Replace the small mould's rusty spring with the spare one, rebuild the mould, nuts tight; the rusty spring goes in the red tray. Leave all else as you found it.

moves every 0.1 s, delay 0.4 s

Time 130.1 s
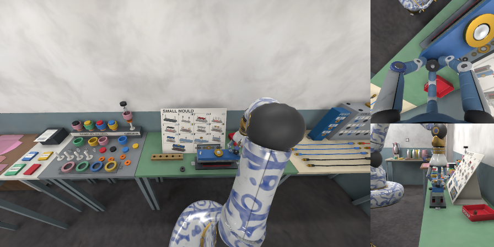C540 R570641362500600500463500593028t500479647i520512647m481511647e539538298

R500499500500501500500i473484483
R500499500500506500500m527484482
R500499500500514500500
R500499500500527500500
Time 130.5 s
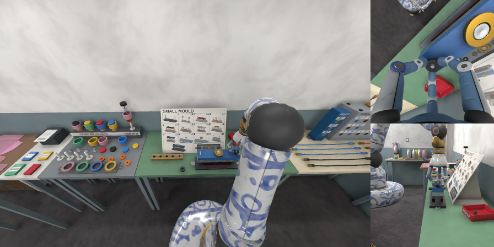C540 R570641362500600500464500593025t500480646i518510646m483510646e539538298

R500499499500542499500
R500499500500540499500i472486482
R500499500500521500500
hold
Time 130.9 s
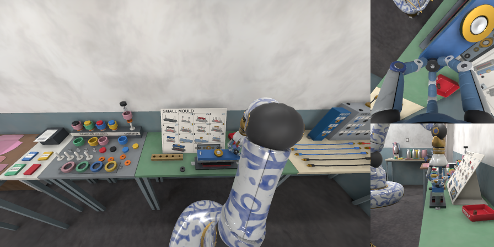C540 R570641362500600500479500598025t500480646i519510646m483510646e539538298

hold
R500499500500523500500
R500499500500546500500
R500499500499555500500
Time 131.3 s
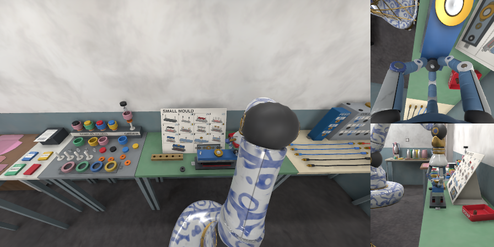C540 R570641362500600500522500597025t500480646i519510646m483510646e537538299

R500499500499552500500
R501499500500533499500
R501499500500512499500
hold
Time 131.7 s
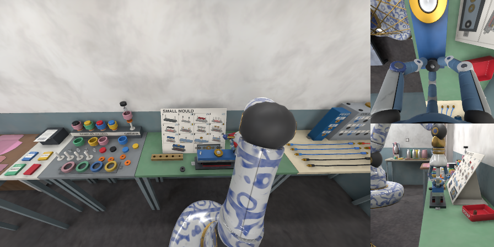C540 R570641362500600500561500579025t500480646i519510646m483510646e536538299

hold
R500499500500523500500i471488483m526484483
R500499500500546500500
R500499500500555500500
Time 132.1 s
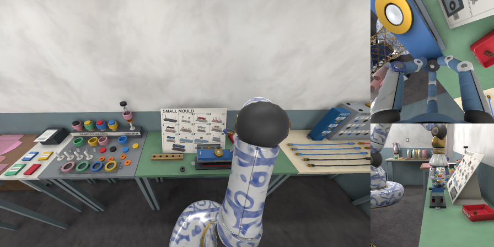C540 R570641362500600500587500549025t500480646i519509646m483510646e534539301

R501499500500552499500
R501499500500534499500m524482483
hold
Ri468492482m522480483
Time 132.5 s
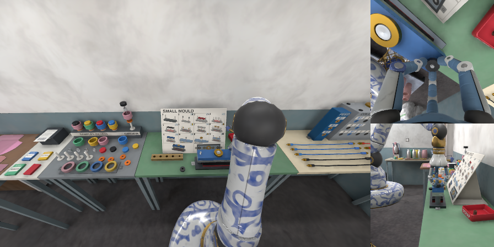C540 R570641362500600500600500508025t500480646i519509646m484511646e533539301

hold
R501499501500503500500i468493482m521479483
R501499501500518500500
R501499501500531500500i467494482m521478483
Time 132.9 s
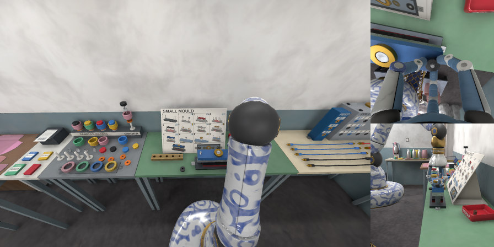C540 R570641362500600500595500468025t500480646i521507646m486512646e531539302

R501499501500524500500
hold
Rt501521489i466495482m520476483
hold
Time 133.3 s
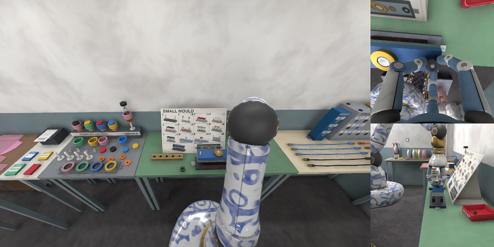C540 R570641362500600500588500453025t500480646i521507646m485512646e530539302

Rt501516492i474493487m518483487
R502498500t500505498i491498497m506493497
Rt500499500i500501500m499500500
Rt500499500i500502500m499500500
Rt500499500i501502500m498501500
Rt500499499i501502499m498500499
Rt500496499i504504500m494502499
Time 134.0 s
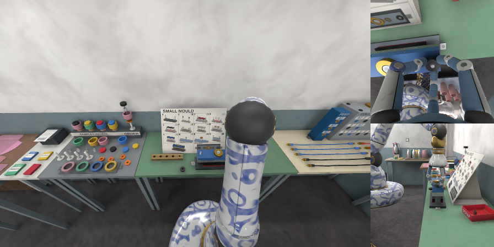C540 R570641362500600500581500441026t500479646i521506646m486513646e530540303

Rt500488500i508508501m488504500
Ri507508501m489503501
Rt500494500
R500498500t500499500m496500500
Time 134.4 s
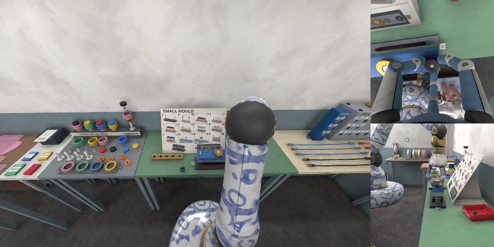C540 R570641362500600500580500441031t500476646i523508646m483514646e530540303

R500493500m498500500
R499486500500499500500i500501500
R494479499500491500500
R486474498500480500500
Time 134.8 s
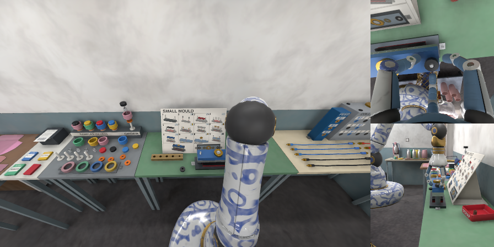C540 R570641362500600500580500440052t500465646i530516647m472517647e530540303

R470474496500465500500
R454478493500453500500
R444485491499447500500
R440491491499446500500
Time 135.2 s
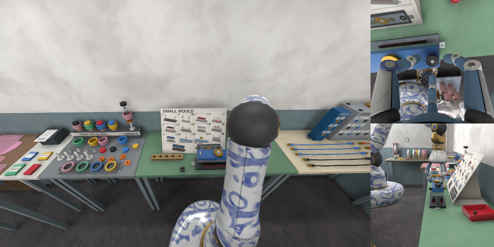C540 R569635362500600500583500445053t500465646i530517647m470517647e529538299

R437497491499446501500
R437502491500446501500
R438509491500446501500
R439515491499446501500
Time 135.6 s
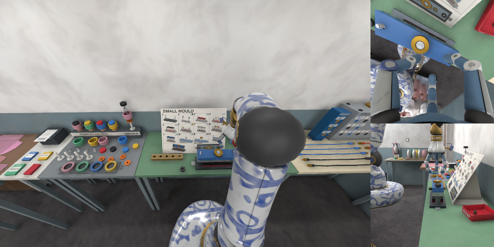C540 R551626360501600501600499506053t500465646i530517647m470517647e528534287

R441522491499446501500
R445529492499446501500
R451538493499446501500
R460546494500447502500
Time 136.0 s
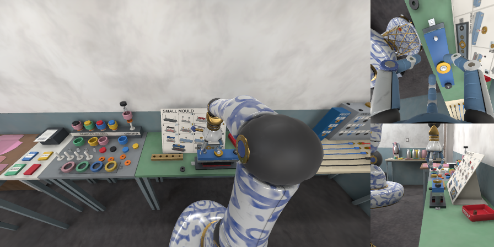C540 R524627356501600501565499576053t500465646i530517647m470517647e526532280

R472548496500447502500
R484544497500448501500e484512525
R493532499500455501500
R498519499500465501500
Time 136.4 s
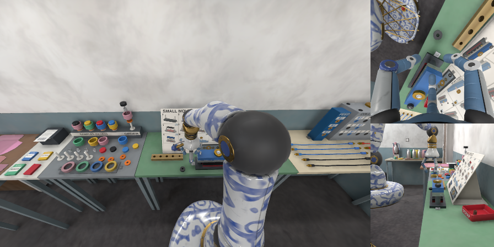C540 R500639353501600500489500599053t500465646i530517647m470517647e520534286

R500509500500480501500
R500504500
hold
hold
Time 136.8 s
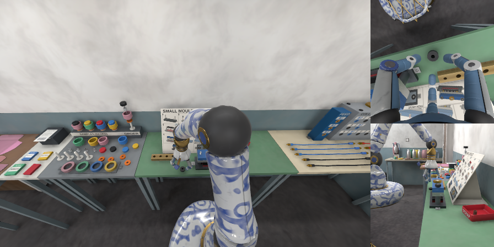C540 R492657351501600500424501565053t500465646i530517647m470517647e514538296

hold
R500500500500500500500
hold
hold
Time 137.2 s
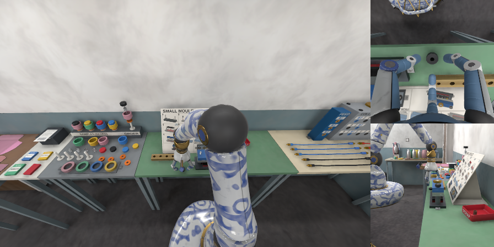C540 R491660351500600500414500551053t500465646i530517647m470517647e514539298

R500506500t500504501i495497500m504497500
R499513499
R499516499t500505500i495497500m504497500
R500516500t500506500i495497500m505498500
R500512500t500506500i495497500m505498500
R500507500t500506500i495497500m505498500
R500503500t500506500i495497500m504497500
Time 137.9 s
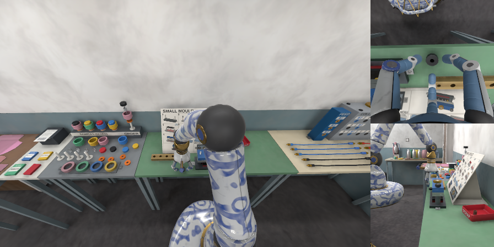C540 R491663351500600500414500551047t500468647i527515647m473515647e513540300

Rt500506500i495497500m504497500
Rt500503500i495497500m504497500
Rt500503498i496498498m503498498
Rt500509496i489494494m511493495
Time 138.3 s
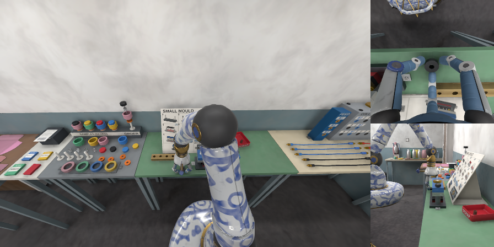C540 R491668351500600500414500551034t500475647i521512647m478513647e512542303

Rt500515493i483490490m517490491
Rt500516493i481489489m520488489
hold
hold
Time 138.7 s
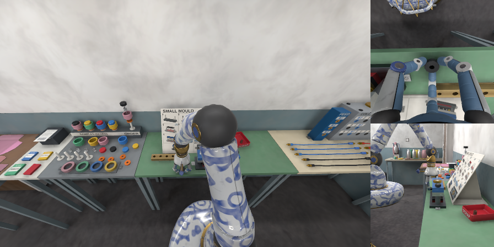C540 R491668351500600500414500551028t500478647i518510647m480512647e511542303

R500494500500489500500m518489490
R501487500500477500500
R502476501500467500500
R504465502500461500500
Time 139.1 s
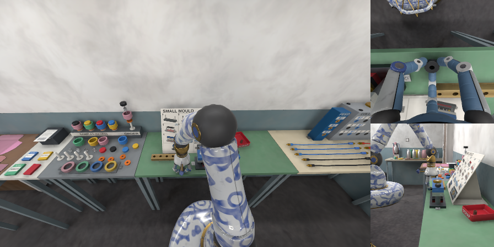C540 R491668351500600500414500551025t500480646i517510646m481511646e511542303

R510456504500459500500
R517451506499458500500
R525452510499458500500
R532457513499458500500
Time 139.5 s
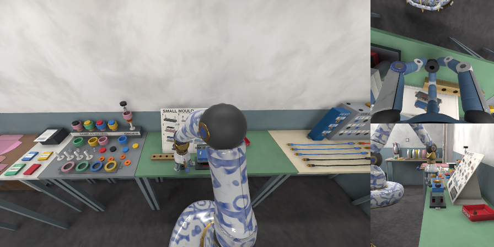C540 R492661351500600500401500515025t500480646i517510646m481511646e515540301

R538466516499457500500
R539476516500457500500
R533490514500458500500
R524501510500459500500
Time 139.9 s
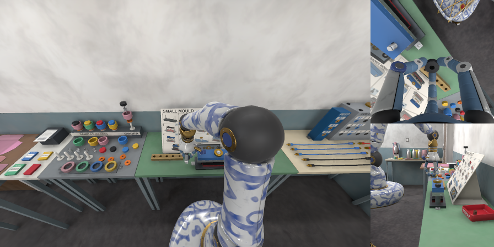C540 R500640355500600500411500455025t500480646i517510646m481511646e523535290

R513508506500464500500
R505508502500472500500
R501506500500484500500
hold
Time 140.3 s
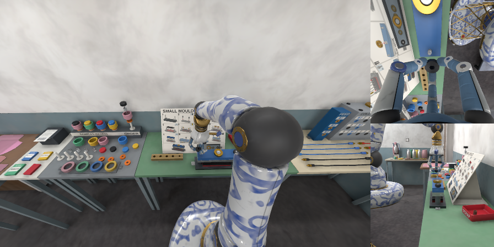C540 R516632361500600500455500411025t500480646i517510646m481511646e528534288

R500501500
hold
hold
hold
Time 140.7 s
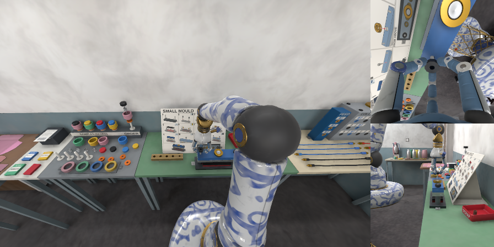C540 R518635362500600500487500401025t500480646i517510646m481511646e529535290

hold
R500503500m518488490
R501506500
R501506500
R501504500
R500504500
R500505500
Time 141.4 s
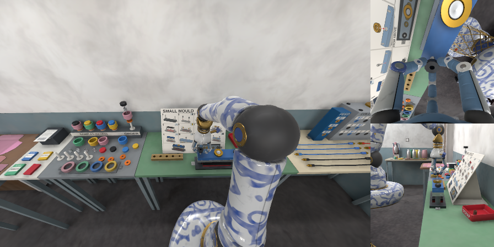C540 R518636362500600500487500401025t500480646i517510646m481511646e529535291

hold
R500501500
hold
hold
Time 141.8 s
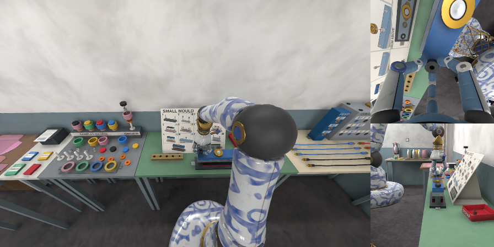C540 R518639362500600500487500401025t500480646i517510646m481511646e529535292

R500501500
R500502499
R500503500
R500503500500503500500
R500502500500523500500
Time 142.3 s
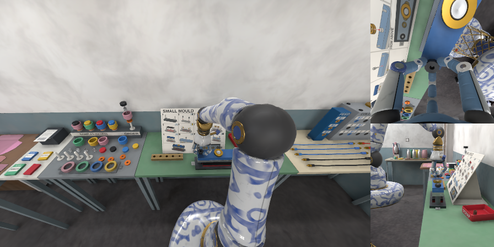C540 R518640362500600500487500401025t500480646i517510646m481511646e529535292

R500501499500544500500
R499501500500554499500
R499501500500556499500
R500501500500556500500
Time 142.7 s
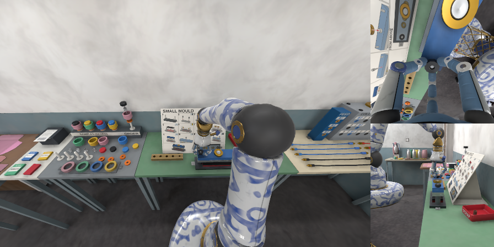C540 R518641362500600500485500401025t500480646i517510646m481511646e529535293

R500501500500556500500
R500501500500557500500
R500501500500557500500
R500501500499556500500
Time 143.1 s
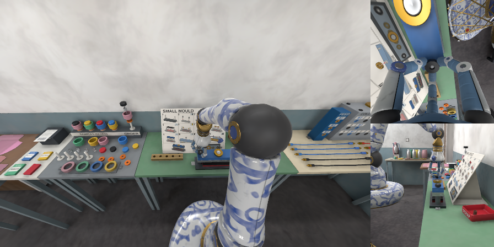C540 R518641362500600500423500436025t500480646i517509646m482511646e528535293

R500501500499552500500
R500501500500533499500
R500501500500513500500
hold
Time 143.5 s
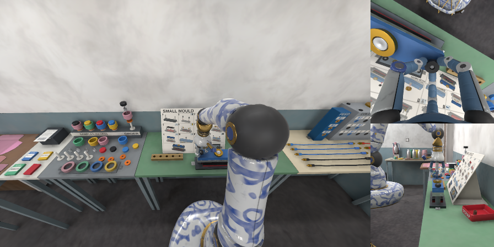C540 R518641362500600501401500514025t500480646i517509646m482511646e526535292

hold
Rt500512495i485493493m513490493
R500501498t500504499i495497498m505496498
R501501494t500499500i501500500m500501500
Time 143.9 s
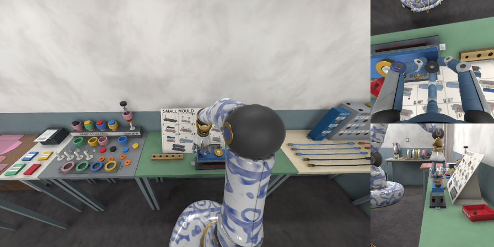C540 R518641362500600500421500561025t500480646i517509646m482511646e525535292

R503501490i501500500m500501500
R506501486t500497500i502500500m500500499
R509501483t500497500i503501500m502497499
R508502481t500494500i506503500m502496498
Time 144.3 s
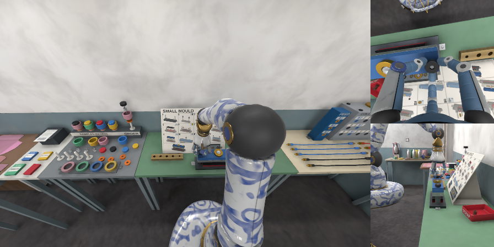C540 R518641361500600500421500561026t500479647i517510646m481511646e525535292

R504502480t500491500i509505500m502498498
R496501481m503502498
R489501484
R483500492
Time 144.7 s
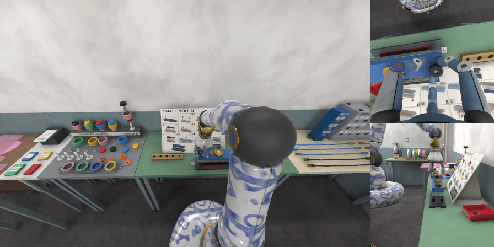C540 R520641357499600501421499561037t500477647i519511647m470517648e526534288

R479500500i501501500m504505500
R482501510m502509501
R488502517m497513503
R498502519m492514504
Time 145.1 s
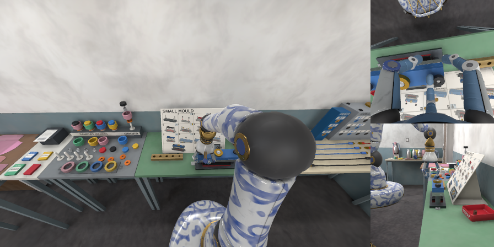C540 R519641349500600501421499562049t500468647i527515647m468511646e527533282

R506502517m488512504
R512501512m489508503
R515501507m492505502
R515501500m495501501
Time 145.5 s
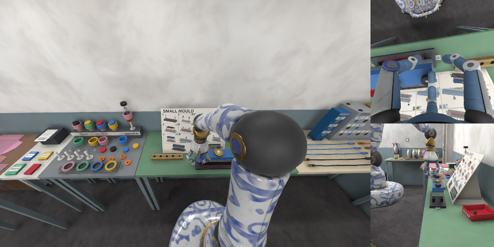C540 R513641352500600501421500561042t500468647i528516647m481512643e526533285

R514500494m498498501
R511500488m500496501
R506500483m503493500
R497501481m507490499
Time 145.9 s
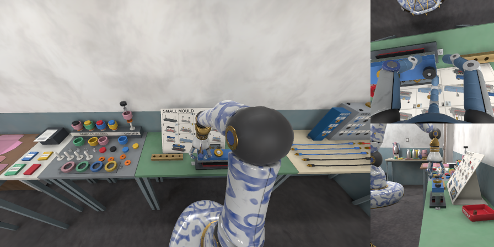C540 R517641357499600500420500561054t500468647i528516647m470526647e526534289

R489501483m511488498
R482501491m515492497
R479500500m515497498
R481500510m510505499
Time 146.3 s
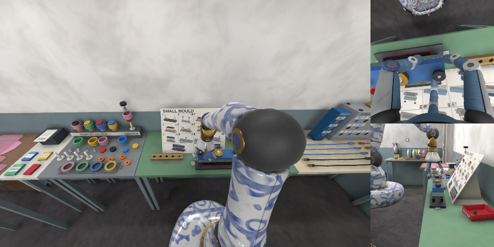C540 R521641353499600501421499561059t500468647i528516647m460526649e527533285

R487501517m503509501
R497502518m495509503
R505501517m490510504
R511501512m486507505
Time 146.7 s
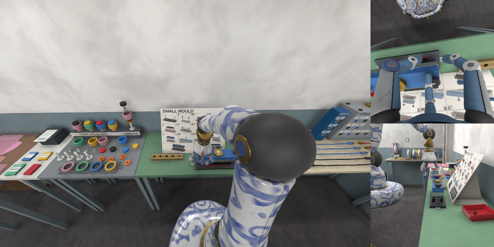C540 R516641349500600500421500561045t500468647i528516647m473505644e526533282

R515501508m485507504
R517501500m487502503
R516501494m490497502
R512501488m495493501
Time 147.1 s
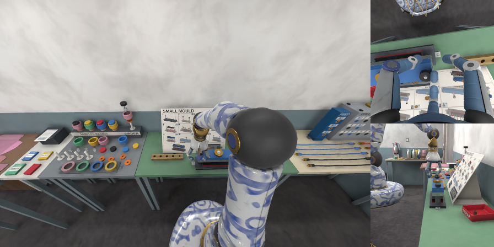C540 R514641355500600500420500561042t500468647i528516647m485516643e525534288

R507501483m500490500
R498500480m504488499
R490500481499500499500m509485498
R482501487m516485497
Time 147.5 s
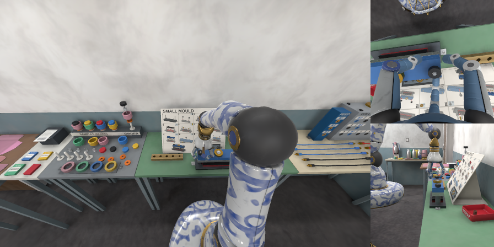C540 R520641356499600500420499560056t500468647i528516647m467529648e527534288

R477501495m524484496
R479500505m534488496
R483500512m542493495
R490499516m546499494
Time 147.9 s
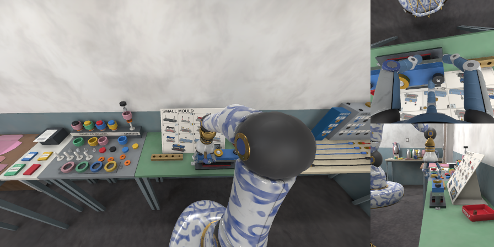C540 R519641350500600501421499561064t500468647i528516647m450523648e527533282

R496499516m546503493
R501499514m542508492
R505499512m538513492
R504498510m532516492
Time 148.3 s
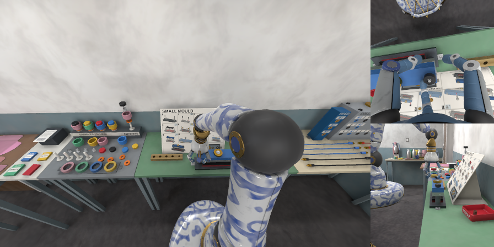C540 R514642352501600500422501562063t500468647i528516647m446504646e525533285

R500498509m525517493
R497498506m520517494
R495497503m516517496
Rm511512496
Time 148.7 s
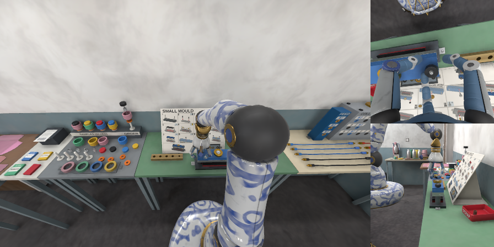C540 R517642359500600499422501562046t500468647i528516647m472498643e525535291

Rm504507498
Rm497506502
Rm486499506
Rm483496506
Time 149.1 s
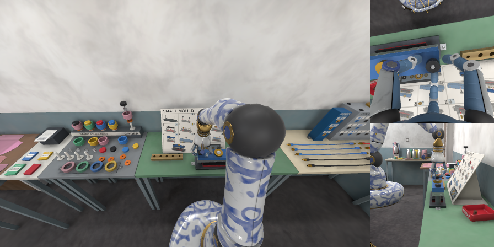C540 R518642362500600500421500561042t500468647i528516647m488518641e526536293

Rm486495504
R501500500m491495502
hold
hold
